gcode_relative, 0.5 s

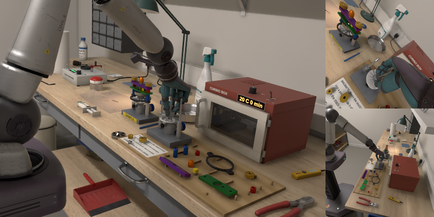R 570 118 108, 0 0 -100, 93 37 0, 17, tips 15 32 124, 23 63 125, 6 64 126, -10 42 56, -22 41 51. Base. Camera -97 -702 456, 58 75 -31, 80 -59 7

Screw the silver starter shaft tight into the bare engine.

G91 G1 X0.0 Y0.0 Z0.0 A0.0 B0.0 C0.0 S24.2
M100 (thumb) -2.8 -30.2 10.9
M100 (index) 1.3 18.1 5.0
M100 (middle) 0.3 19.5 6.8
M100 (ring) 0.5 0.4 -0.6
